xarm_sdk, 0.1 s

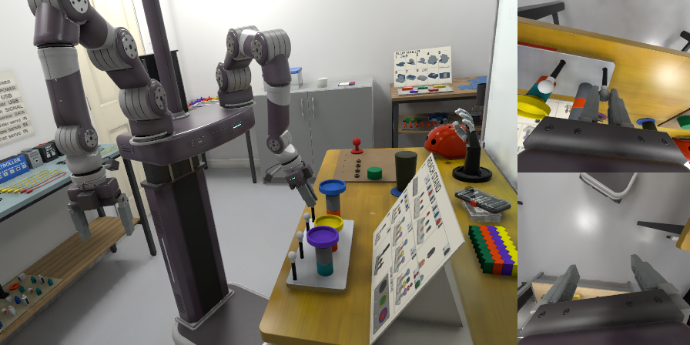R 174 -445 981, 0 -1 -100, 78 62 0, 94. L 381 115 836, 35 14 -92, -35 94 1, 20. Base. Camera 931 -759 1364, -61 70 -37, 78 61 -13
right.set_servo_cartesian([174.0, -444.8, 981.2, -179.8, 0.3, 128.5])
right.set_gripper_position(850)
left.set_servo_cartesian([381.1, 115.1, 836.2, 179.2, 22.4, -160.1])
left.set_gripper_position(181)
base.move(0.0, 0.0, 0.0)

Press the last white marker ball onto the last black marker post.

right.set_servo_cartesian([174.4, -444.6, 981.6, -179.8, 0.3, 128.5])
left.set_servo_cartesian([380.7, 115.5, 843.4, 178.8, 22.3, -160.2])
left.set_gripper_position(0)
